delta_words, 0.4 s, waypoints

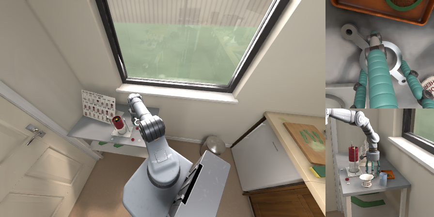R -265 976 673, 0 100 -1, 81 0 59, 79. Base. Camera 990, 0 75 67, 100 0 0

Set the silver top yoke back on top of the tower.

R right 0 tipaway 1 close 6 B500500500
